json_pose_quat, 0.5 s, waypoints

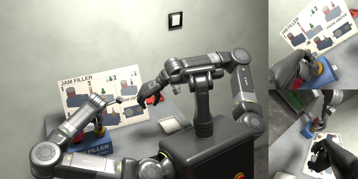R 440 -8 194, 28 -9 -96, 28 96 0, 32, tips 15 23 124, 21 71 126, 4 71 125, -13 71 122, -28 73 109. L 495 231 134, 0 0 -100, -100 9 0, 17, tips 15 -31 124, 24 -64 125, 6 -63 125, -10 -43 56, -22 -42 51. Base. Camera -510 521 955, 77 -37 -53, -47 -88 -7
{"right": {"position": [0.440, -0.008, 0.194], "rotation": [0.146, 0.140, 0.979, -0.023], "gripper": 0.032, "thumb": [0.015, 0.023, 0.124], "index": [0.021, 0.071, 0.126], "middle": [0.004, 0.071, 0.125], "ring": [-0.013, 0.071, 0.122], "little": [-0.028, 0.073, 0.109]}, "left": {"position": [0.495, 0.231, 0.134], "rotation": [0.000, 0.676, -0.737, -0.001], "gripper": 0.017, "thumb": [0.015, -0.031, 0.124], "index": [0.024, -0.064, 0.125], "middle": [0.006, -0.063, 0.125], "ring": [-0.010, -0.043, 0.056], "little": [-0.022, -0.042, 0.051]}, "base": [0.000, 0.000, 0.000]}

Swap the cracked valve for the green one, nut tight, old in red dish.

{"right": {"position": [0.441, -0.007, 0.194], "gripper": 0.033, "ring": [-0.013, 0.072, 0.122], "little": [-0.027, 0.072, 0.109]}, "left": {"position": [0.495, 0.231, 0.133], "rotation": [0.000, 0.801, -0.599, 0.004], "gripper": 0.024, "thumb": [0.015, -0.027, 0.125], "index": [0.024, -0.068, 0.125], "middle": [0.007, -0.067, 0.125], "ring": [-0.011, -0.043, 0.056], "little": [-0.021, -0.041, 0.052]}}
